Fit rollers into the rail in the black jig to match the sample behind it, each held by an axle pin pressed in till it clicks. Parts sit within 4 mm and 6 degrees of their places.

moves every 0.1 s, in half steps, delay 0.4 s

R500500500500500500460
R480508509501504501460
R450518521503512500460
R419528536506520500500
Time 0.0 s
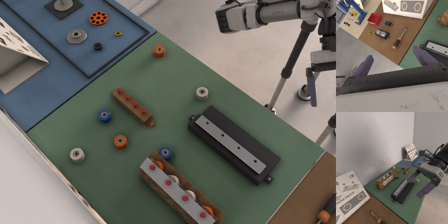C560 R595680360513563423402522502110e541702456

R402534544508524500460
R396538550508526500465
R398538552508528500500
R398538554508528500500
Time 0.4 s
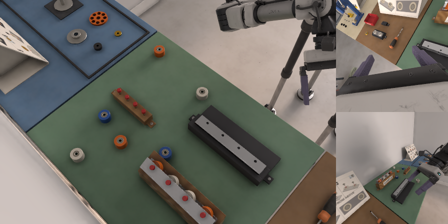C560 R589682363509564423403522507099e542704459

R398538554509528503500
R398540557509526503500
R401540560510526501500
R401540563508528500500
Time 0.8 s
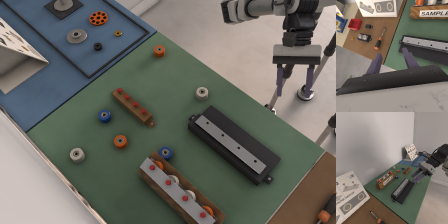C560 R568690373495568427406521526057e548711475

R404538566508528500500
R407538568508528500500
R408540570508528500500
R411540573507528501500
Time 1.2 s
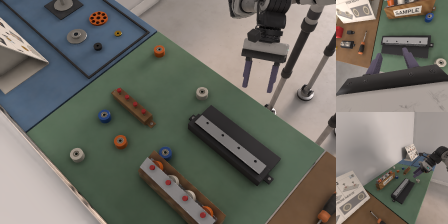C560 R548697384482572433412519544057e555717487

R415540577509526503500
R418538582510526501500
R423538586508526500500
R430538591508526500500
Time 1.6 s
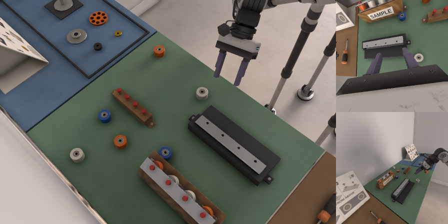C560 R529705398470575441422516561057e563721496

R434538595507526501500
R440538597507526501500
R444538602507526501500
R448536603508524500500
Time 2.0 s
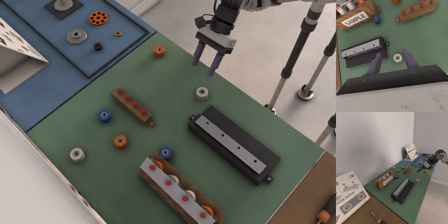C560 R513713415460578452434512574057e570724503

R447536604508524500500
R448536603508524500500
R447538602508526500500
R452538587507526501500
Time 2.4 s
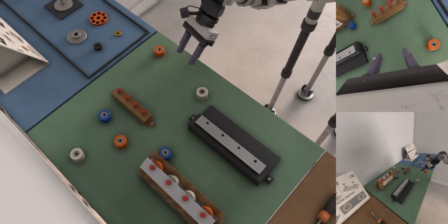C560 R502720432453580462447509584057e578727508

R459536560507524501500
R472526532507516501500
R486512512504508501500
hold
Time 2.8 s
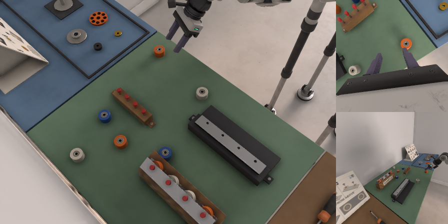C560 R490728455447582477464503593057e584728512

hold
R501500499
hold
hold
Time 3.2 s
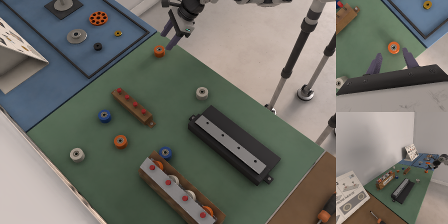C560 R486733461445582484473500596057e585728512

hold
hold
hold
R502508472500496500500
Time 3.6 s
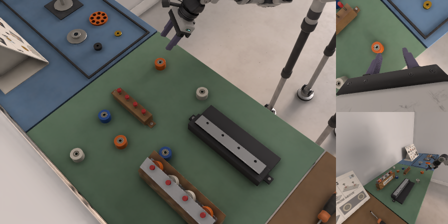C560 R486733461445582484473500596057e585728512

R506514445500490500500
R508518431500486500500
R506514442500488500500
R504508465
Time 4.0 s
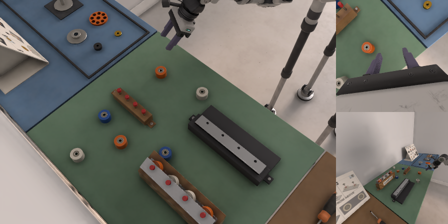C560 R486733461445582484473500596057e585728512

R501504484
hold
hold
hold
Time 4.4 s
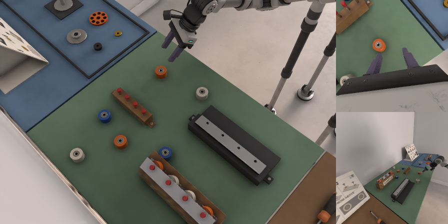C560 R487736449446582480465500594057e583730509

R501500482500498500500
R502500463
R503500453
R503500459
R502500474
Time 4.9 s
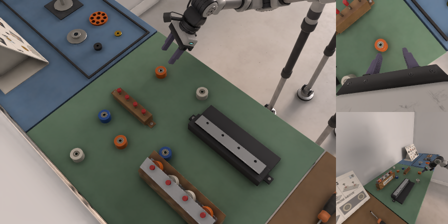C560 R487736448446582480465500594057e582730508

hold
hold
hold
hold
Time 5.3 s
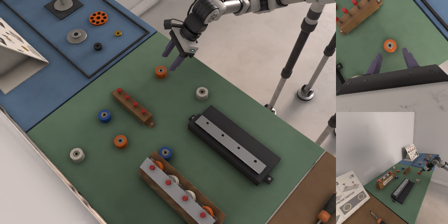C560 R488736439447582480464500593057e579730505

R487512496
R477526492
R473534488
R477534492
R481532493
R486528495
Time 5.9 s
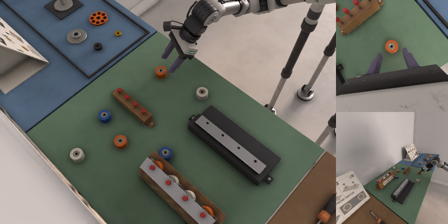C560 R487737439446582479464500593057e578730505

R491518495
hold
hold
hold
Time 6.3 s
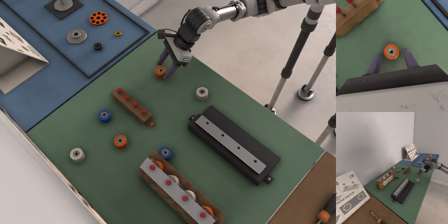C560 R482744437447582479464500593057e577731502

hold
R500500500500500500460
R500500500500500500460
R500500500500500500460
hold
R500500500500500500460
R500500500500500500490
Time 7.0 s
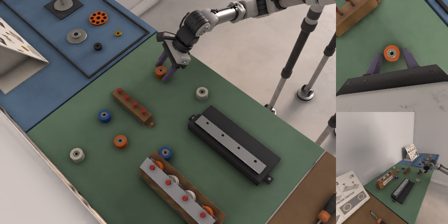C560 R481746436446582479464500593057e577731502

R501486499500500500490
R503462497500500500490
R517444483500496500500
R540444461500490500500
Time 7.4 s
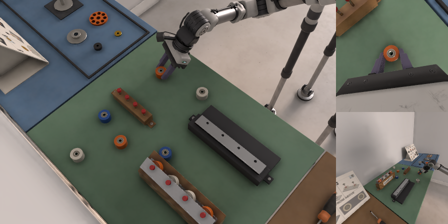C560 R481746436446582479464500593038e577731502

R561456436500486500500
R576472421500482500500
R584484412500480500500
R589488410500478500500
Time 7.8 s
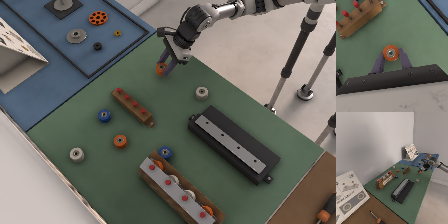C560 R483738434447582478463500593038e575729502

R590488409499478499500
R589488410499478499500
R589488410500478500500
R589486410500478500500
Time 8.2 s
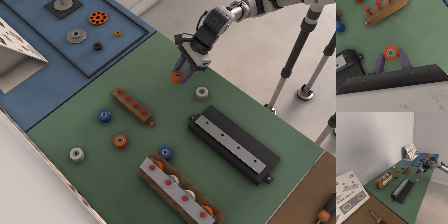C560 R498733418449582472452500588038e573729500

R578492419500480500500
R559502429499482499500
R534512450500484500500
R515516470500488500500
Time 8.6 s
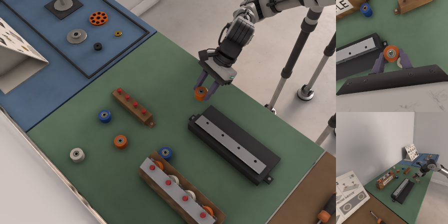C560 R514731403454582466440500580038e569730494

R503514489
hold
hold
hold
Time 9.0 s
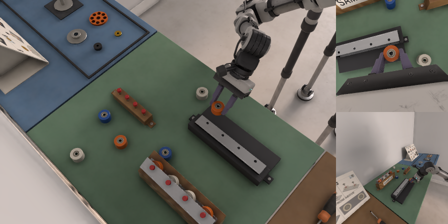C560 R527731388459582460430500571038e565730487

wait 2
R494514497
R489528495
R487536493
R491534495499500499500
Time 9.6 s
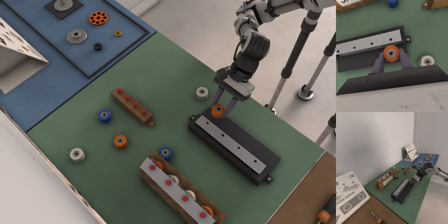C560 R527732387460582459429500570038e566730487

R494530494
R497526494
hold
R500506500
